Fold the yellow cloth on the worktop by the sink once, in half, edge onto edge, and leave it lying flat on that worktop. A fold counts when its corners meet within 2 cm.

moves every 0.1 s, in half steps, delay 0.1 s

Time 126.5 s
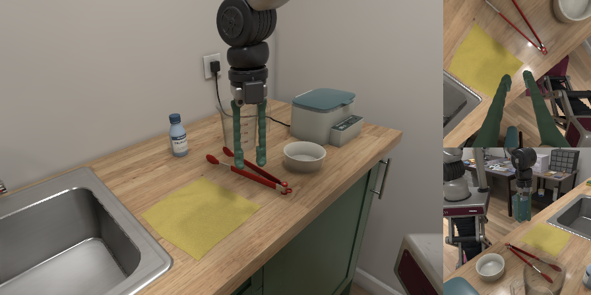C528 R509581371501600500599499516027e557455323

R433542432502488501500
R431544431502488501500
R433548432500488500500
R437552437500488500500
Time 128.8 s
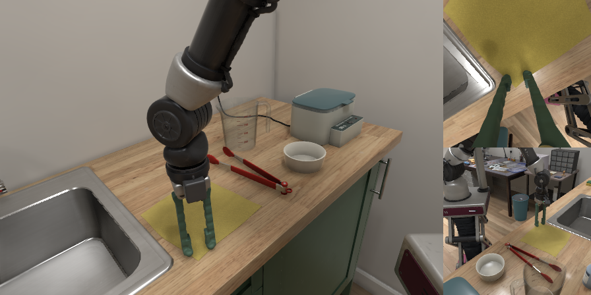C528 R483609345500600501594500533027e531473318

hold
hold
R502512497
R502506497
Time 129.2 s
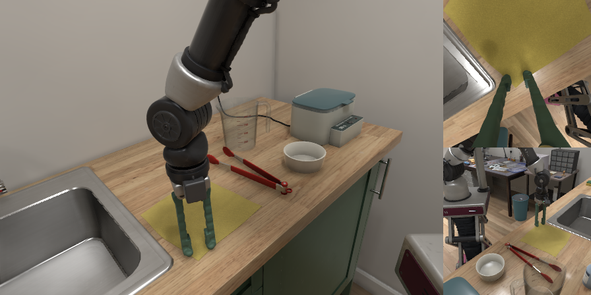C528 R483609345500600501594500533027e531474317

R502504497
hold
hold
R502504497500500500490
R502504497500500500490
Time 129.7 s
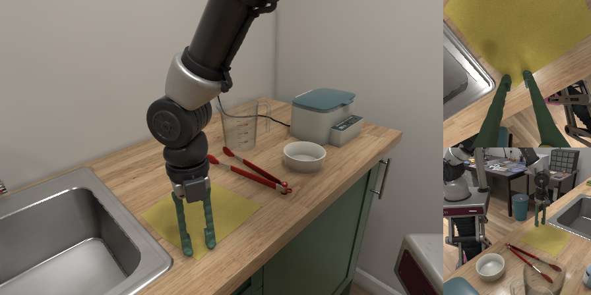C528 R483609345500600500594500533027e531473317

R501504498500500500490
R500504497500500500491
R500504497500500500492
R500504497500500500495
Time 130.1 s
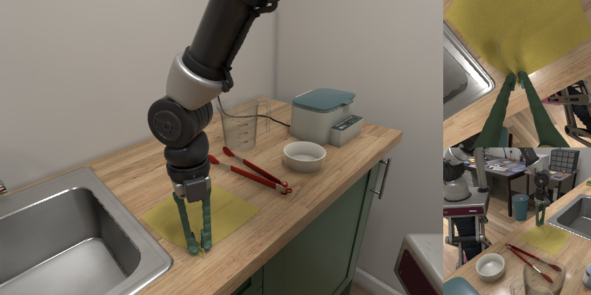C528 R483609345500600500594500533007e531473318

hold
hold
R503492500499496502500
R506468502498488503500
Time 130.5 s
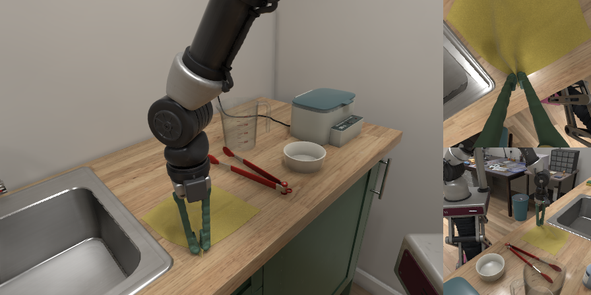C528 R483609345500600500594500533002e531473318

R511454508498480506500
R515458513497476508500
R517466517496476509500
R519472521496474509500
